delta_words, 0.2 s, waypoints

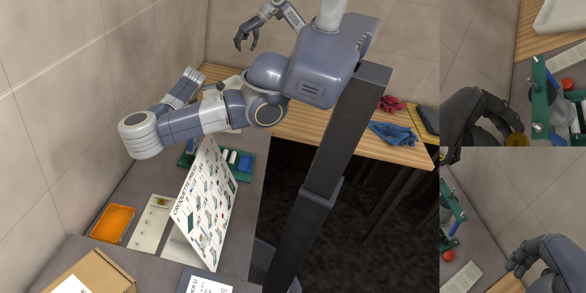R 171 506 1332, 0 100 0, -97 0 -23, 42, tips 15 18 125, 24 76 125, 7 75 125, -10 41 66, -22 39 59. L -49 651 967, 1 100 -1, 24 -1 -97, 21, tips 15 -27 124, 25 -62 126, 6 -63 125, -10 -42 56, -22 -41 51. Base. Camera 1744, 7 63 77, 99 -10 0

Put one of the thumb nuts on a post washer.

R away 1 tipaway 0 open 1t500500500i500500501m500500500r500500500l500500500 L right 12 down 20 away 35 ccw 3 close 14t503478494i497513496m500509497r499499500l500499500 B500500500
